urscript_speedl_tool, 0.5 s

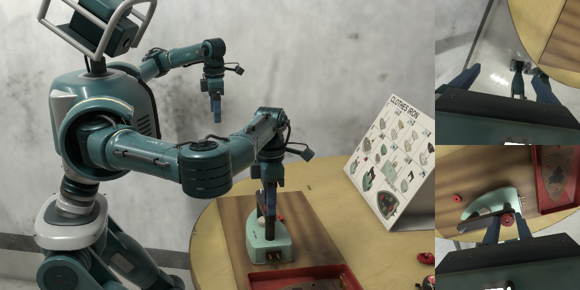R 103 541 1041, 0 100 1, 6 1 -100, 33. L -22 459 1538, 0 100 1, 10 1 -99, 110. Base. Camera 1467, -1 35 94, 100 4 0

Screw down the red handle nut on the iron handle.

speedl(in_tool([0.000, -0.001, 0.000, -0.01, 0.00, -2.15]), a=5) # right
rq_move(178) # right
speedl(in_tool([0.000, 0.000, 0.000, 0.00, 0.00, 0.00]), a=5) # left
rq_move(0) # left
set_base([0.000, 0.000, 0.000])
